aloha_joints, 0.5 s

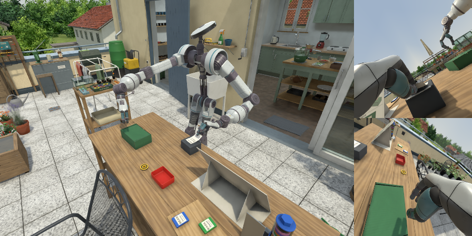R joints 82 15 -73 51 89 -58 -32, 891 16 205, 1 0 -100, 50 86 0, 31, tips 22 32 153, 30 84 154, 6 84 154. L joints -25 36 17 114 -35 7 75, 514 461 108, 79 -12 -61, -60 8 -79, 0, tips 21 -49 153, 25 -66 154, 9 -54 86. Torso joints 569. Base. Camera 1426 1261 934, -57 -66 -49, -75 66 -2
[-0.436, 0.627, 0.304, 1.986, -0.614, 0.130, 1.305, 0.00, 0.021, -0.049, 0.153, 0.025, -0.066, 0.154, 0.009, -0.054, 0.086, 1.430, 0.270, -1.270, 0.886, 1.557, -1.015, -0.560, 0.26, 0.022, 0.032, 0.153, 0.030, 0.084, 0.154, 0.006, 0.084, 0.154, 0.569, 0.000, 0.000, 0.000]

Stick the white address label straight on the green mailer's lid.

[-0.580, 0.802, 0.402, 2.181, -0.511, -0.059, 1.380, 0.00, 0.022, -0.053, 0.151, 0.026, -0.061, 0.153, 0.009, -0.055, 0.081, 1.430, 0.268, -1.270, 0.880, 1.558, -1.015, -0.564, 0.26, 0.022, 0.032, 0.154, 0.030, 0.083, 0.155, 0.006, 0.083, 0.154, 0.569, 0.000, 0.000, 0.000]
